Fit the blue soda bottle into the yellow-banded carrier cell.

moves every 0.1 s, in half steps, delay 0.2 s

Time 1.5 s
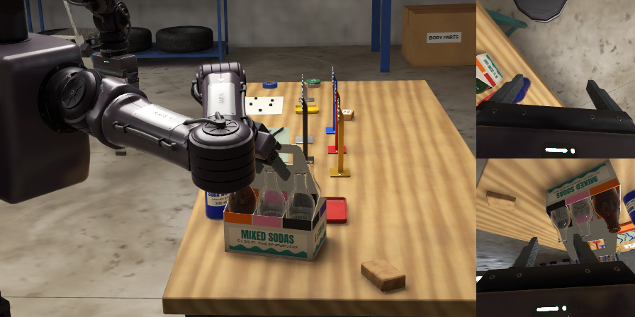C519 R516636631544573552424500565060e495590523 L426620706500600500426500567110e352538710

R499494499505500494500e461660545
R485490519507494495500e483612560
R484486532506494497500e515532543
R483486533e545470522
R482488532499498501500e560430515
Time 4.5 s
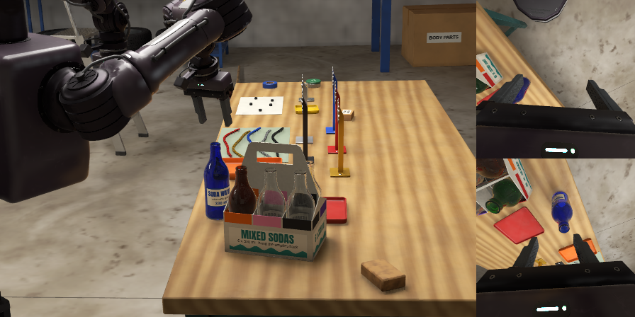C519 R483632707513596524412501547060e493552617 L426621707500600500426500567110e352538709

R492514509
R497502500
hold
hold
hold
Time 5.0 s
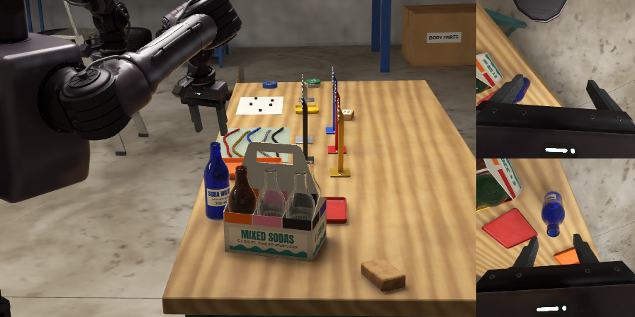C519 R481638713511597522411500546060e488557626 L426620707500600500426500567110e352538709

R500500497
L498498496
R501498493
L500496494
R500498494
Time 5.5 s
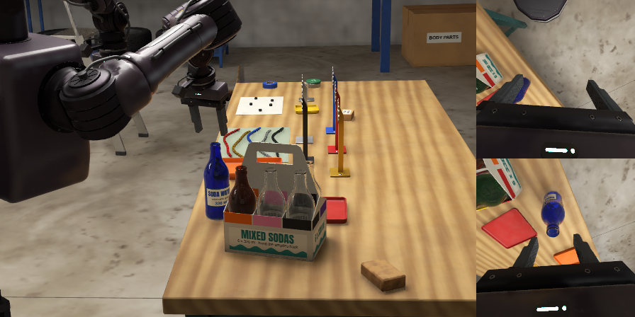C519 R481638713511597522411500546060e488557626 L426620707500600500426500567110e352538709

hold
hold
R503514500
R504530501
R506542503
R506546503500498500460
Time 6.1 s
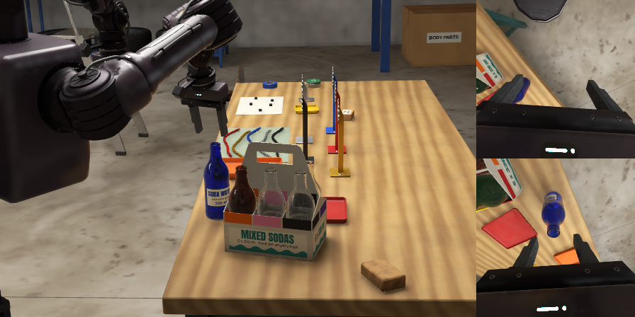C519 R481639713511597522411500546060e488557626 L426620707500600500426500567110e352538709

R503538500500498500460
R501524499500500500460
R501510499
hold
R498498496500500500460
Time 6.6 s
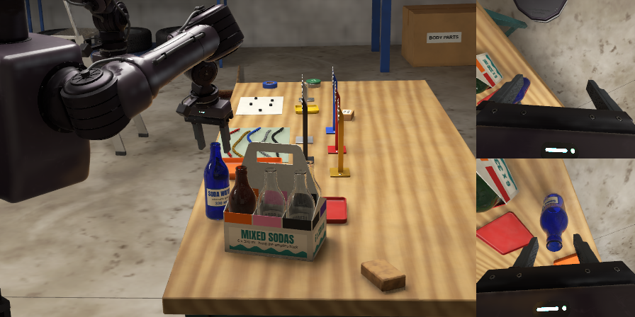C519 R482650714511597521411500546060e488564628 L426620707500600500426500567110e352538709

R498498496500500500469
hold
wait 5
R500496494
hold
hold
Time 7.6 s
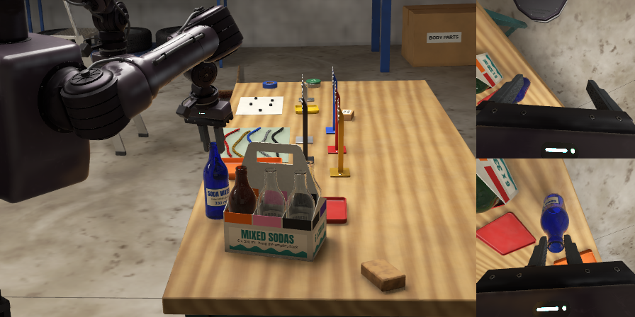C519 R482650714511597521411500546028e488564628 L426620707500600500426500567110e352538709

hold
R500480497
R500460497
R503438494e493468493
R509422490500498500500e494460486
R521408484500494500500e499460480
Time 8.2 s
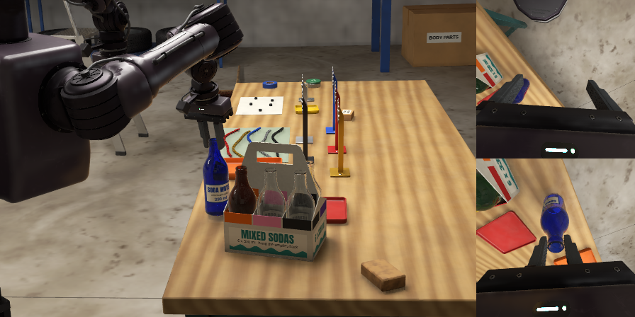C519 R482646714511597521411500546028e488562628 L426620707500600500426500567110e352538709

R536406476500492500500e506458470
R552414467503492500500e511456461
R565428459501492499500e509454454
R574440452500490500500e512464454
R580450449500490500500e517476455
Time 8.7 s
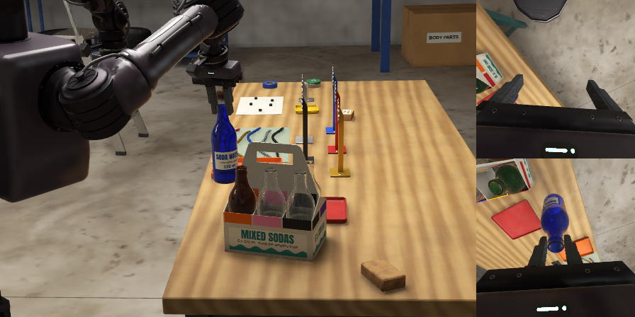C519 R490624709510597522409500541028e490549619 L426620707500600500426500567110e352537709

R583462446500492500500e520488458
R584468447500492500500e518492462
R574476452500494500500
R562482459501496499500
R544490470501496499500
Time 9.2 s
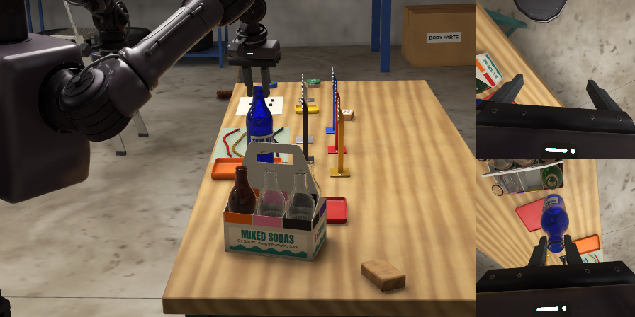C519 R512611696507597523405500532028e495542605 L426620707500600500426500567110e352538709

R529490480
R512494490
hold
hold
hold
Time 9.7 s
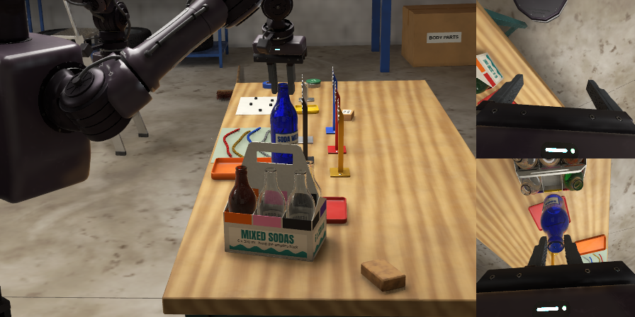C519 R524609689507597524404500530028e497542600 L426620707500600500426500567110e352538709

hold
R496498499
hold
hold
hold
R494504483
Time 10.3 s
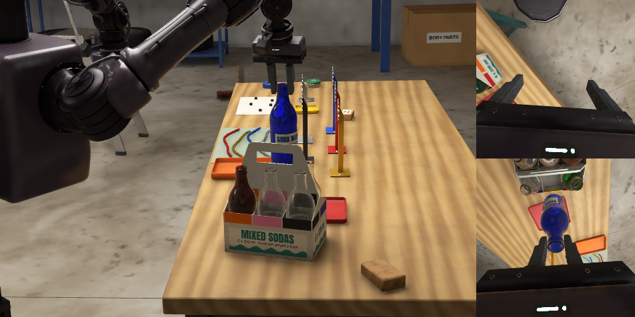C519 R523609690507597523405500530028e497542600 L426620707500600500426500567110e352538709

R490514466
R488526448499500501500
R486536441497500503500e521510457
R488546457
R492548473499500501500
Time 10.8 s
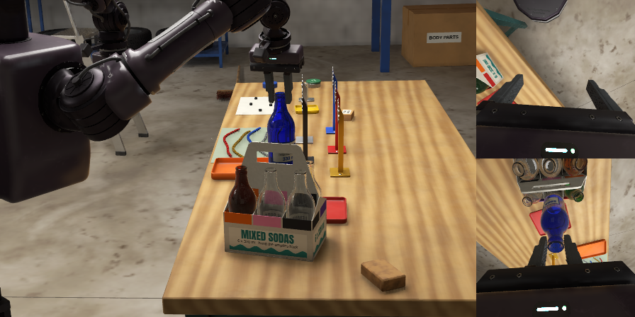C519 R522614682507597523405500530028e501544593 L426620707500600500426500567110e352538709

R494544489
R497534497
R497528497
R496524496
R497532494
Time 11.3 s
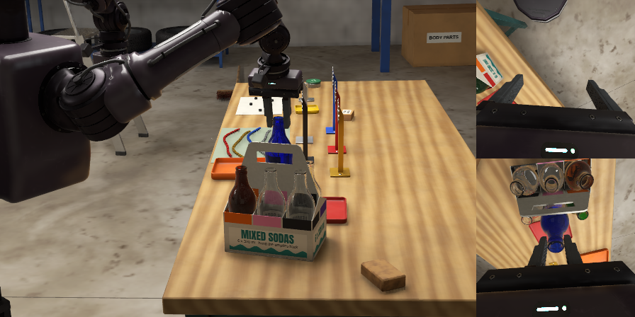C519 R521626677506597522405499530028e505548588 L426620707500600500426500567110e352538709

R498542496
R499556499e506520514
R499564499 L499500499
R499556499
R498544496
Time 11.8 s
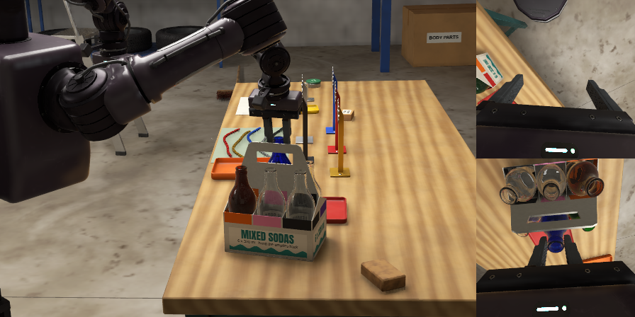C519 R520639677506597522405499530028e507553589 L426620707500600500426500567110e352538709

R497530497
R497520497
R497510497
R497508497
hold
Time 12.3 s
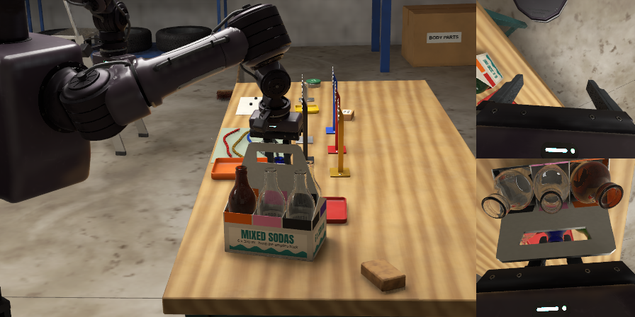C519 R520649677506597522405499530028e509558590 L426620707500600500426500567110e352538709

hold
R499502499500500500510
R499502499500500500508
hold
hold
R499494499
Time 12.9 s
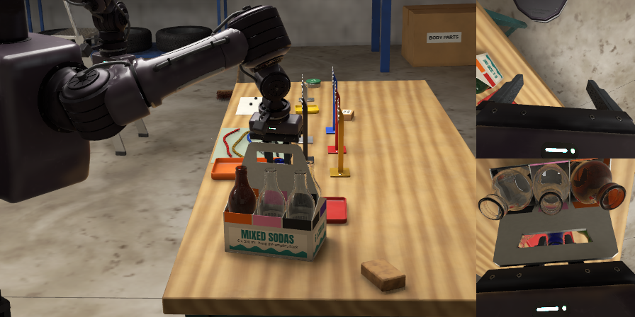C519 R520650677506597522405499530037e509559590 L426620707500600500426500567110e352538709

R499480501
R500462506
R502440513e485472516
R504422517500500500524e480464522
R505414521e477464525
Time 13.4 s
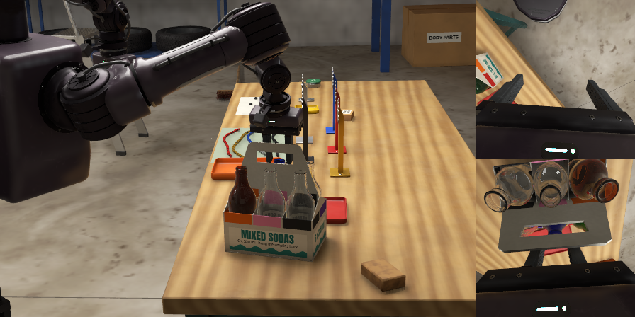C519 R521645678506597522405499530036e509558590 L426620707500600500426500567110e352538709

R505418521
R502434515
R502454510
R502476504
hold
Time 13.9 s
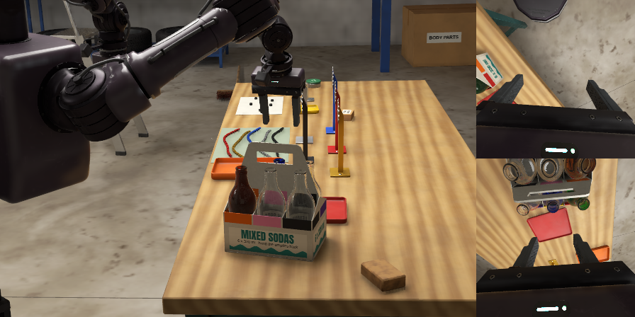C519 R522624684506597522405499530060e504548594 L426620707500600500426500567110e352538709

hold
hold
hold
hold
hold
